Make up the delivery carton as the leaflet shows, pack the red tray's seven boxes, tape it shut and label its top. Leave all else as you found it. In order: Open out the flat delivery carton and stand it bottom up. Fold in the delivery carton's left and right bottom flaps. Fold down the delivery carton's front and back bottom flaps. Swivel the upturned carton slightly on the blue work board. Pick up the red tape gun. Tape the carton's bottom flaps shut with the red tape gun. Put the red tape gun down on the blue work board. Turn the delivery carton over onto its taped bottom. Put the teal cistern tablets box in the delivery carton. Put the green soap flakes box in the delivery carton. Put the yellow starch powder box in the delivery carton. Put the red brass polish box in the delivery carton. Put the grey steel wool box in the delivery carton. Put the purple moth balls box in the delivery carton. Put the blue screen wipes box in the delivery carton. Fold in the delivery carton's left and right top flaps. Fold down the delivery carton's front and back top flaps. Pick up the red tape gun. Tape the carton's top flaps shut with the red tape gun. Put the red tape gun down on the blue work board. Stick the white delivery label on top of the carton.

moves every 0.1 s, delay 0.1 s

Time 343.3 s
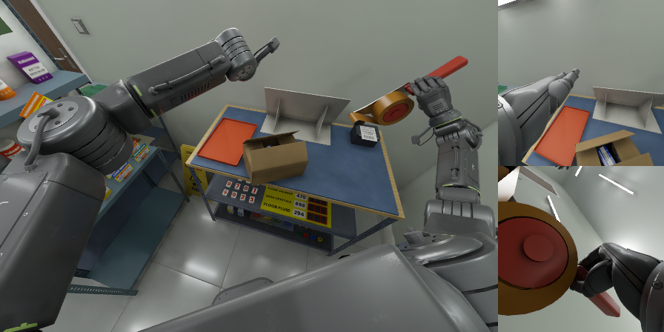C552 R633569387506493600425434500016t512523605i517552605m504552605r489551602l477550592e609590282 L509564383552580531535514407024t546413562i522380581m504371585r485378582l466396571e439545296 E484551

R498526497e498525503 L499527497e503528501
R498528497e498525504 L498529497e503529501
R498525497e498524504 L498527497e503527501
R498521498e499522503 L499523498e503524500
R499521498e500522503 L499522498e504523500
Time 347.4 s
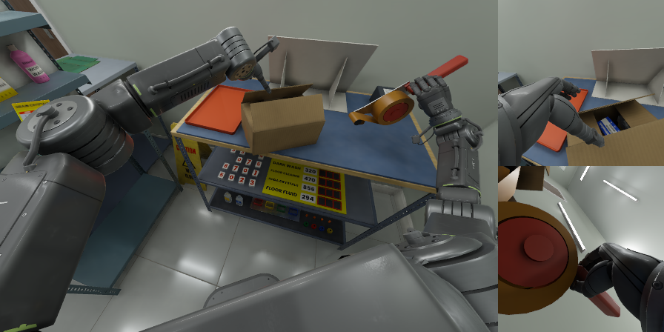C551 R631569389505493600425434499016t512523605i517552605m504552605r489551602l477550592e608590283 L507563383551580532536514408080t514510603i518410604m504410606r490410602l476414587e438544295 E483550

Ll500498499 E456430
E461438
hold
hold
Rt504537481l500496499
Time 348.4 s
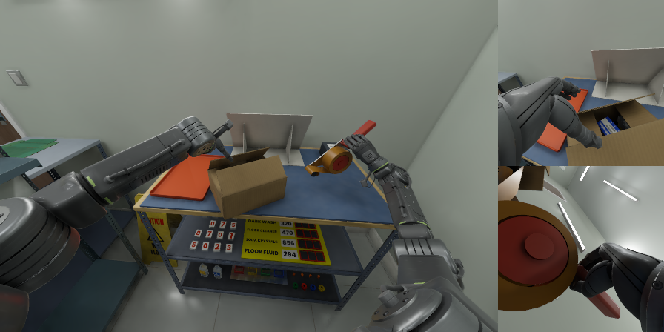C533 R599575407486493599427434485016t513523605i517552605m504552605r489551602l477549592e596596300 L478570379544580541553514416080t513510603i518410604m504410606r490410602l476412586e427550279 E472533

Rl501497499
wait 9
Rt502537481l502496498
hold
hold
hold
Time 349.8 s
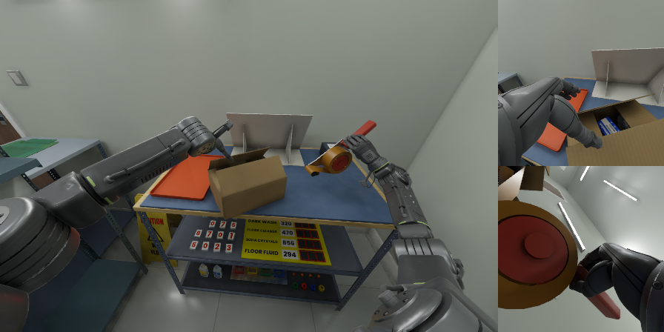C533 R599575407486493599427434485016t513523605i517552605m504552605r489551602l477549591e596596300 L478570379544580541553514416080t513510603i518410604m504410606r490410602l476412586e427550279 E472533

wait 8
Rt501537481i500484494l501497499
hold
hold
hold
R491498501500499500500 L499504497
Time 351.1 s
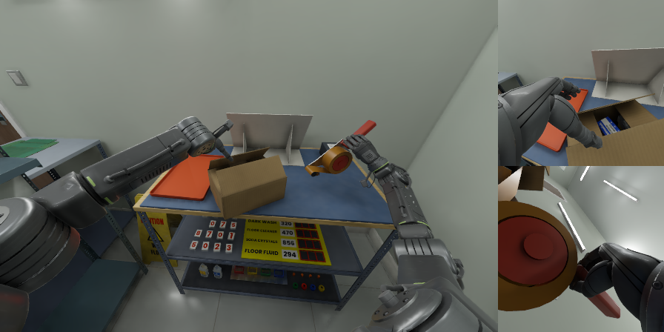C533 R599575407486493599427434485016t513523605i518552605m504552605r489551602l477550591e596596300 L478570379544580541553514416080t513510603i518410604m504410606r490410602l476412586e427550279 E472533

R483499504501497500500 L499509497499500500500e501501500
R477500506501496499500 L498513497499500499500e500501500
R475500507501495499500 L498513498e501503501
R475500507500495499500 L498513497499499499500
R476500506501495500500 L499513497
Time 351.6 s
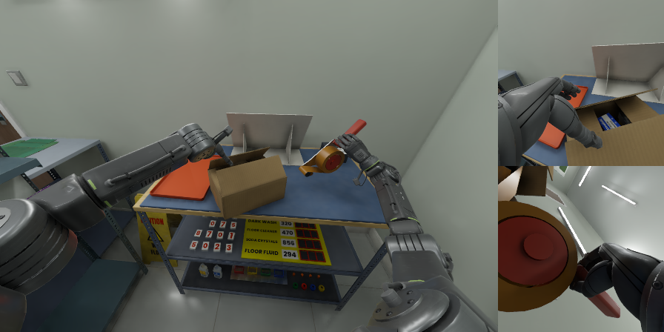C533 R590576411480492598427435480016t513523605i518552605m504552605r489551602l477550591e593596303 L478575378545580540553512416080t513510603i518410604m504411606r490410602l476412586e426551279 E472533

R476500506501496500500 L498513497
R476500506501496500500 L498514497499500500500
R476500506500496499500 L498521497
R476500506500495499500 L499528498
R476500506501495499500 L500532498
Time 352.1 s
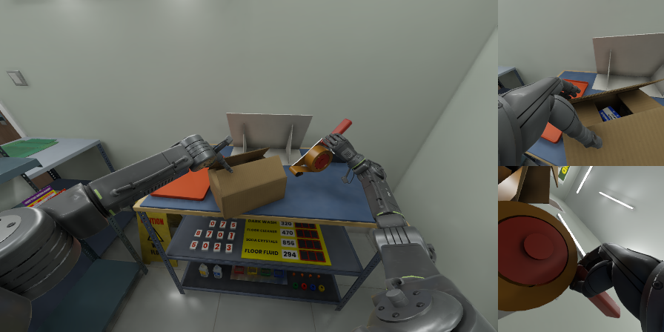C533 R581577414475492596427436475016t513523605i518552605m504552605r489551602l477550591e589596307 L478582378545580539554511416080t513510603i518410604m504411606r490409602l476412586e426555279 E472533

R476500507501495499500 L500533498
R476500507501496499500 L500531498
R476501508500496499500 L500527498r498502501e504512502
R476501508500496500500 L500519495499499499500t496502499
R476501508500495500500 L501512493500497499500
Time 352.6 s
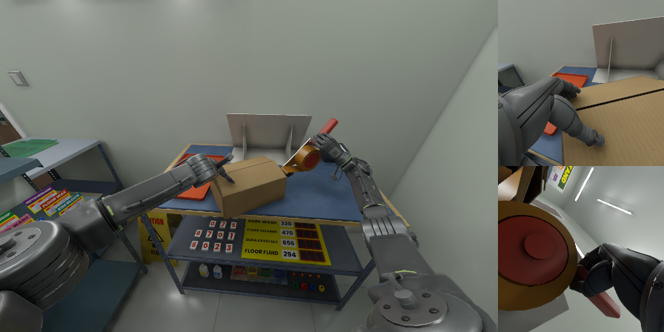C533 R569578419467491594428437469016t513523605i518552605m504552605r489551602l477550591e582593315 L478594378545580540554511416080t518510603i518410604m504410606r493409602l476412586e425562279 E472533

R476501508501495499500 L501508490500496499500t493501499
R477500507501496499500 L501505488500496500500t491500500r494503502
R483498503 L501504490t490499500r493505502
Lt489499500m498501500r493507503
R497498498t501537481i499485494r501495498l502496499 Lt488498499r494509503
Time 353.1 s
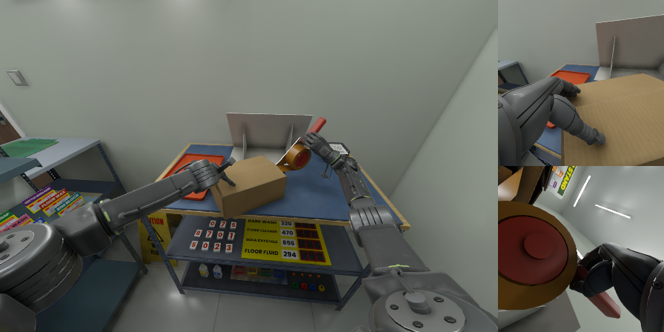C533 R561579422462490592430439465016t513523604i518552605m504552605r489551602l477550591e577591319 L478595374544580542557511419080t519508604i518410604m504410606r491404600l476412586e424562278 E472533

Lt487499499r494511503
R499498498 Lt486499499m499501499r495512503
Lt487499499r495513504
Rr500496499 Lt486498499m501500500r496514504
Lt485498499r496514504
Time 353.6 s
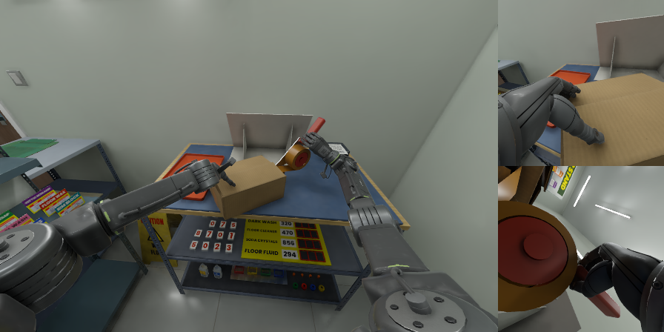C533 R561579422462490592430438465016t513523605i519552605m504552605r490551602l478550591e577591319 L478595374544580542558511419080t518507603i518410604m503411605r489406601l476412586e424562278 E472533

Lt484497499r496514503
Re505492502 L499505498t483497499r497514503
Re509489501
Re511487501 Lt483497498r498512503
Re510488501
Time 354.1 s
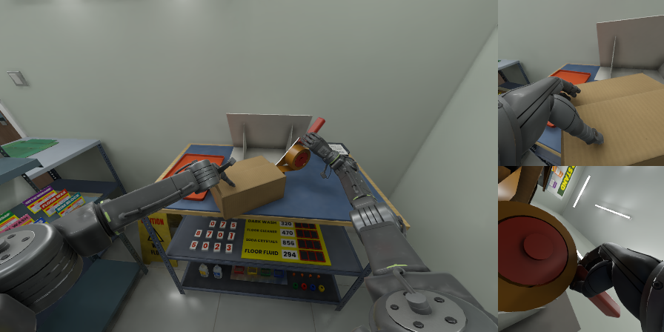C533 R560579422462490592430438464016t513523605i519552605m504552605r490551602l478550592e580588319 L478595374544580542558511419080t516507604i518410604m504411605r488411602l476412586e424562278 E472533

Re509488502 Lr499510502
Re507488502 Lr499509502
Re506487503 Lt488498499
Re505487503 Lr499508502
Re504487504 Lt492498499
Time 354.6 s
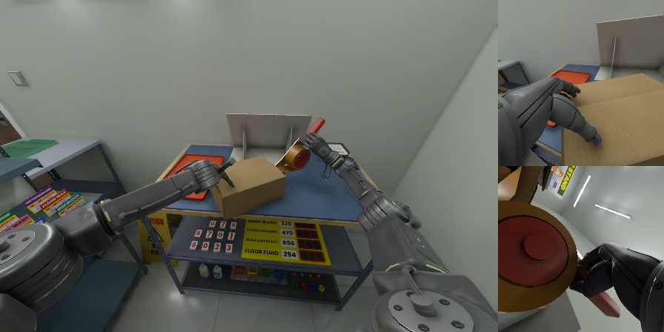C533 R560579422462490592430438465016t513523604i519552605m504552605r490551602l478550592e584583319 L478595374543580542558511419080t514507604i518410604m504411605r489412603l476412586e424562278 E472533

Re502488504 Lt491498499r499507502
Re501488505 Lt494499499
Re500489505 Lr499506501
Re499489505 Lt497500499
Lt495500499r498505501
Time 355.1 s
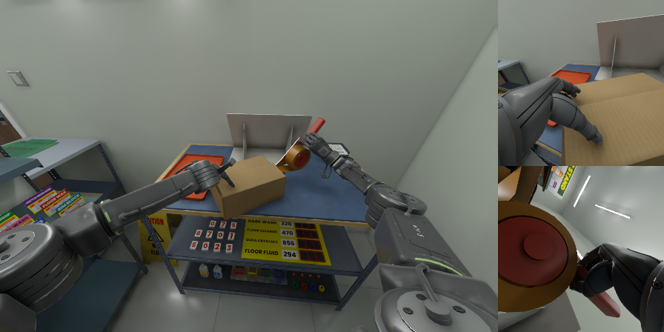C533 R561579422462490592430438464016t513523604i519552605m504552605r490551602l478550592e585577320 L478595374543580542558511419080t516507603i518410604m504411605r490412603l476412586e424562278 E472533

Lr498504501
hold
Lr498503501
Lt494500499
Lr498502501
Lt494501499e503513500
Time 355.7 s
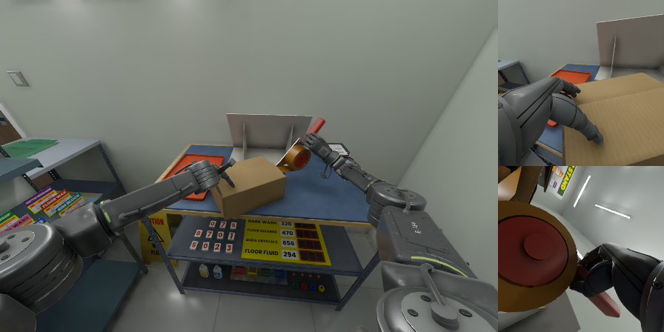C533 R561579422462490592430438465016t513523604i519552605m504552605r490551602l478550592e585577320 L478595374543580542558511419080t516507603i518410604m504411605r490412603l476412586e424562278 E472533

L501505499t494500499e505526500
R499498499 L501505499t494500500r498501501e508540498
Lt494499500r498501500e514548497
Le519548496
L501505500500500500500r498501500e524545495
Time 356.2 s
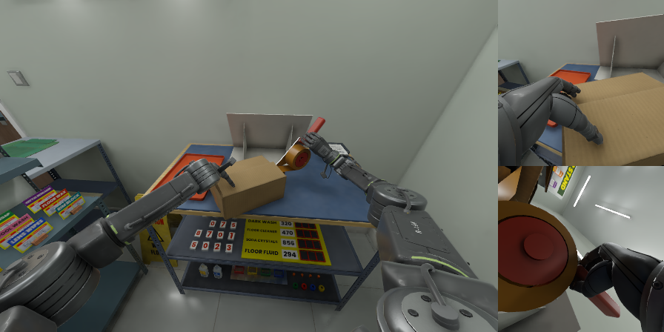C533 R561579422462490592430438465016t513523604i519552605m504552605r490551602l478550592e585576320 L479595374544580541557511419080t516507603i518410604m504411605r489411602l476412586e427577277 E472533

L500505500e528542494
Le530538494
Le524527495
L499506499t496499499
Lt495499499r499501500
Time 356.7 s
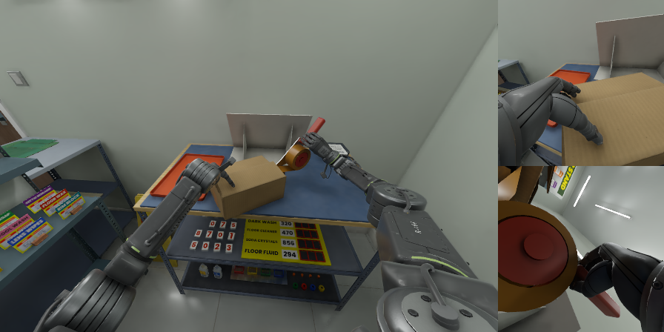C533 R561579422462490592430438465016t513523604i519552605m504552605r490551602l478550592e585576320 L478595374544580541557510419080t516507603i518410604m504411605r489411602l476412586e435589276 E472533

hold
Lt494499500
Lr498501501
hold
Lr498500501
hold
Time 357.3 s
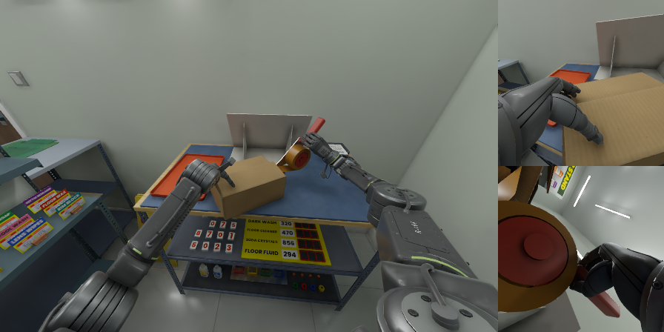C533 R561579422462490592430438465016t513523604i519552605m504552605r490551602l478550592e585576320 L478595374544580541557510419080t516507603i518410604m504411605r490410603l476412586e436590276 E472533

hold
R500500499499500501500 L500502500
R500502500499501502500 L499498502e498493503
R500503501498502502500 L497498509500502500500r498500500e496485505
R500503501498502502500 L494500515501504500500e495480507
R500502501498502502500 L494505513t500497501e495484505
R500503501499502502500 L495508508t497493502r498501500e497491503
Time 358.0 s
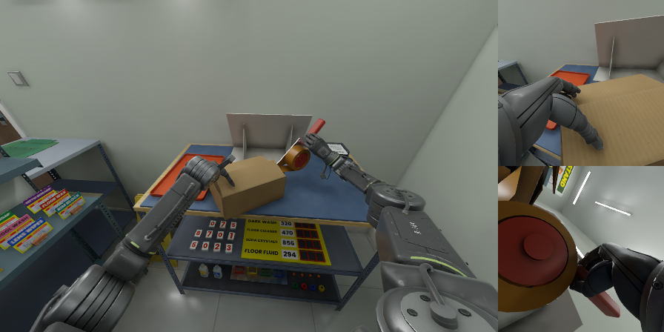C533 R561581423464491593430436467016t513523605i519552605m504552605r490551602l478550592e584577320 L478594377545580540555511417080t513513601i518410604m504411605r489409602l476412586e434585277 E472533

R499502500499502502500 L497509503t498493502r498501500
hold
Lt496491502
hold
hold
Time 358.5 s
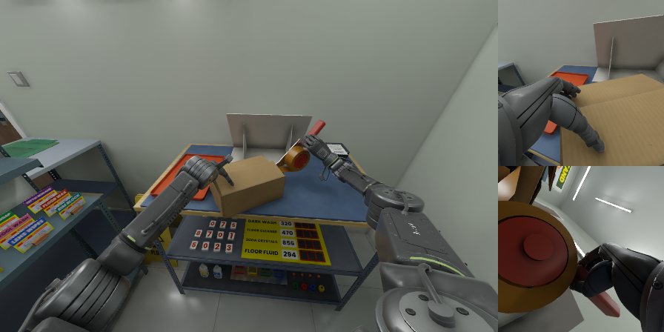C533 R561582423466492594431434469016t513523605i519552605m504552605r490551602l478550592e585578320 L477595379545580540554511417080t514515600i518410604m504411605r490410602l476412586e434584278 E472533

hold
hold
R499499500t502537481r501495498l501496498 Lr497500500
R498499500
hold
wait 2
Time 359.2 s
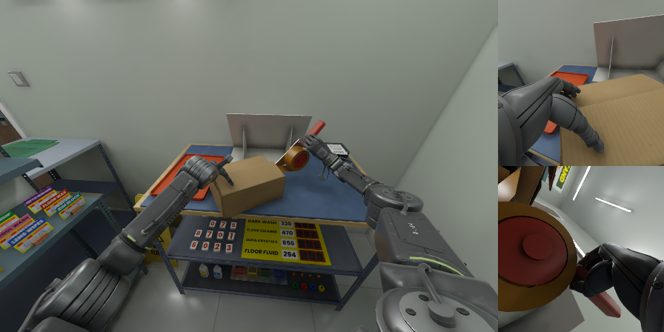C533 R561582424466492594431434469016t513523605i519552605m504552605r490551602l478550591e584578320 L477595379545580540554511417080t514515600i518410604m504411605r490410602l476412586e434584278 E472533

Ri498484493r500496499l501497499 L498499500e498494502
L498492500500500500500r496500501e494487503
L497485500500501500500e491480504
L496482502501503498500t501492503r497501501e490477504
L490485511501506496500t498492502r498503501e493475504
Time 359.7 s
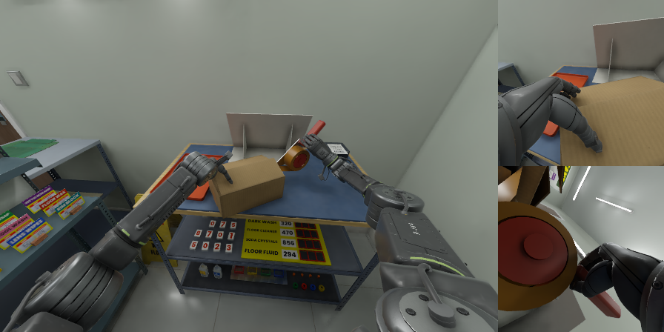C533 R561582423466492594431434469016t513523604i517552605m504552605r490551602l477550591e585578319 L477591378546580539553511416080t512512601i518410604m504411605r488408602l476412586e430578278 E472533

L484492521501510493500t499494502e499474505
L480500527501512491500e508477507
L480505526502512491500r500501500e515484507
L484510518502509493500t503496501r501501500e517492507
L490513510502506495500t499495501e513497504
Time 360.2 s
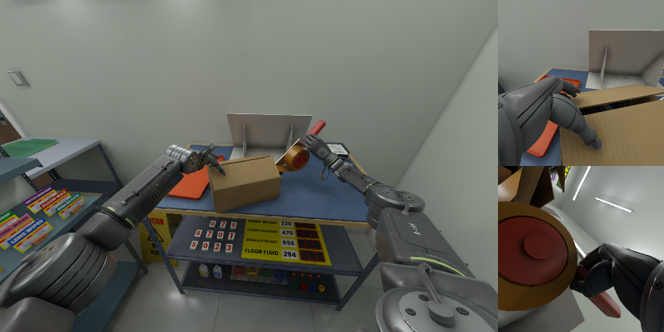C533 R561582423466492594431434469016t513523604i517552605m504552605r490551602l477550591e585578320 L470590389560573531539507408080t513511602i518410604m504411605r489411602l476412586e433569281 E472533

L495513504t499495501
L497511500t496493501
L499508497
L501507494r496499500e495501500
L502505493t495495501e492498498
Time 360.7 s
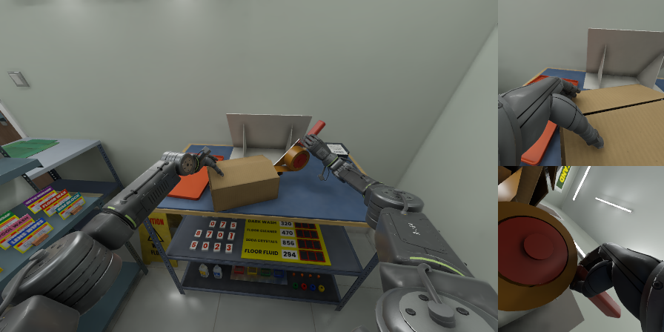C533 R561582423466492594431434469016t513523604i517552605m504552605r490551602l477550591e584578320 L469593389562572531537508408080t515510602i518410604m504411605r492410602l477412585e432570281 E472533

R499498499 L503504491e490497498
L503504490t497498501r495502501e491499498
L503503490t496499500e493499499
L502498493t497500500r495506502l500502501e497494500
L502493496499499500500t495500499r494508503e502490502
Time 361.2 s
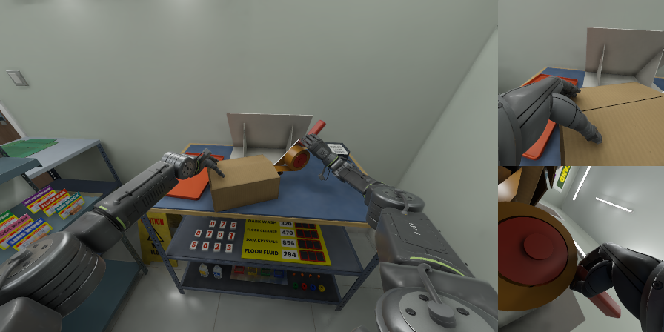C533 R561582423466492594431434469016t513523604i517552605m504552605r490551602l477550591e585578319 L471593386563572531537508407080t515505603i518410604m504411605r490405600l477410585e428568279 E472533

Ri500485494m500494498l500497499 L502485497499496502500t497501499r495509503l500503502e503482503
L503482497499493504500t496500499r496509503l499502501
L502485497t498499500r498509503l499500500
Lr499508502l500499500
Lt503498501r500507502
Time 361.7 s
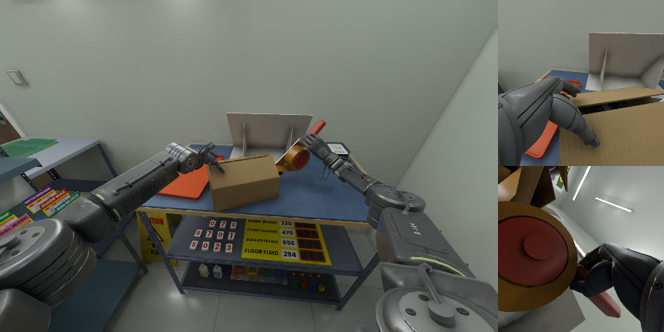C533 R561581423466492594431434469016t513523604i518552605m504552605r490551602l477550591e585578319 L471588387558574534542508410080t510509602i518410604m504411605r486410603l476414587e428561279 E472533

L500498497500499500500t500498501r500506501
Lt500498501
Lt500498501r501505501
Lt503498500r501504501
L500498497t499498500r501503501
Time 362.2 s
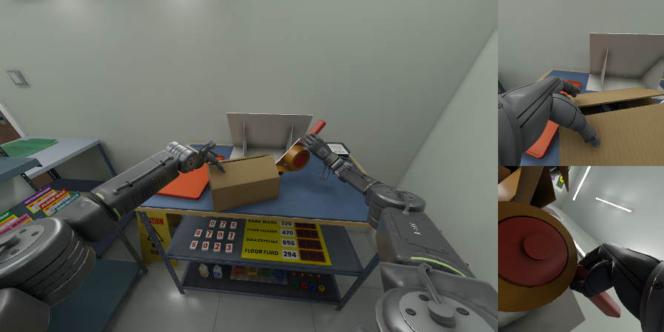C533 R561581423466492594431434469016t513523604i518552605m504552605r490551602l477550591e585578319 L471587387558574534543508410080t511508602i518410604m504411605r487412603l476412586e428561279 E472533

L501489497499502497500t500498500r501503501
L501480499499503494500t500499501r502503501
L498477505500504492500t500501501r502502500
L494483510501504491500t503504501r502500500
L493496512501503493500t502503500r501497499
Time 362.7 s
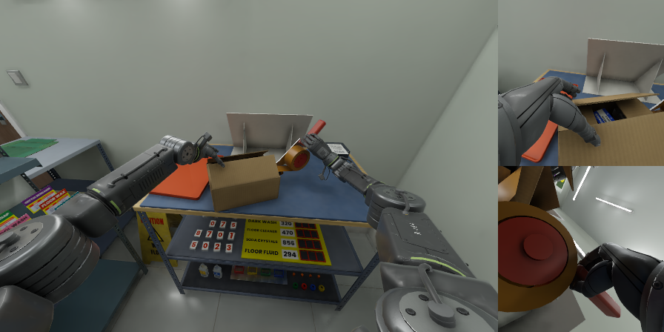C533 R561581423466492594431434469016t513523604i518552605m504552605r490551602l477550591e585578319 L471581389565569531539504408080t512508603i518410604m504411605r489414603l476412586e431560281 E472533

L494509510t500502500r500496499
L497519505t499501500
Rl502496499 L499523499
L500516494501498501500
L502509488501496501500t498500500e478504495
